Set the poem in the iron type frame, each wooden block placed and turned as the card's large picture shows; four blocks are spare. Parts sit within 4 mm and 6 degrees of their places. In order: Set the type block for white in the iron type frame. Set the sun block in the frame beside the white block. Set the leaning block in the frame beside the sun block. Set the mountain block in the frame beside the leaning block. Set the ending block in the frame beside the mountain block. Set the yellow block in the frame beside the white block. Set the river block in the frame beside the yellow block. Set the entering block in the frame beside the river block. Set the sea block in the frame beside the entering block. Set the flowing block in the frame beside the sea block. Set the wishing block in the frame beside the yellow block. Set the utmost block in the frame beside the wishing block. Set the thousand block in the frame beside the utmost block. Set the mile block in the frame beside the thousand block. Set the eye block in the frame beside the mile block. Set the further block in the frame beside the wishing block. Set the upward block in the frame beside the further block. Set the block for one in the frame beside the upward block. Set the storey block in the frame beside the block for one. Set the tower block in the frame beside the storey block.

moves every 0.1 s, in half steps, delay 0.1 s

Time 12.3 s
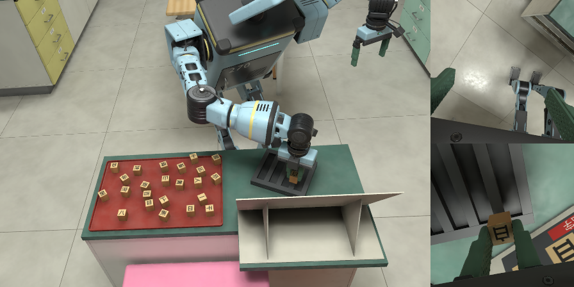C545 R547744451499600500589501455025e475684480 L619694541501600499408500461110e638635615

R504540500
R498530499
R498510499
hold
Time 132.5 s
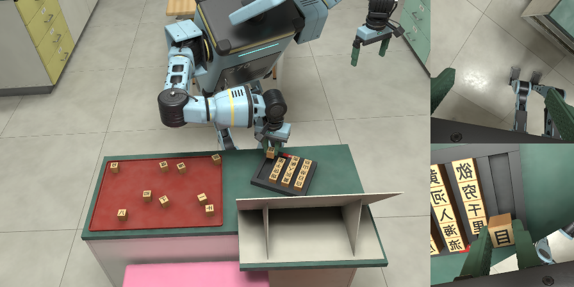C545 R532742481499600500408499538025e455684478 L619694541501600499408500461110e638635615

R539520515501506498500
R515532505
R504542502
R500530500
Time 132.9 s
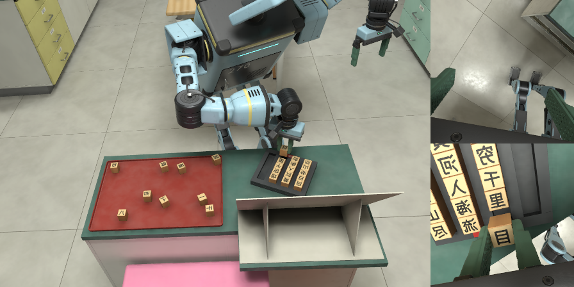C545 R542746485500600500410500543025e465687478 L619694541501600499408500461110e638635615

hold
hold
hold
R497500497
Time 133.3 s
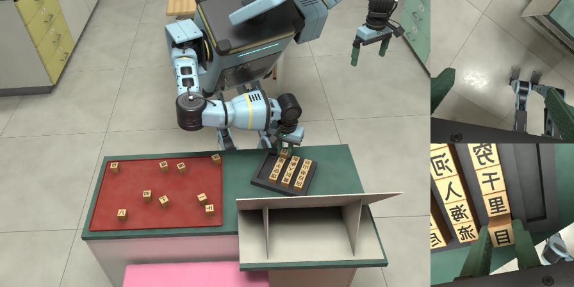C545 R542750485500600500410500543025e465689478 L619694541501600499408500461110e638635615

R494500493
R494504493500502500500
R497508497
R500510500
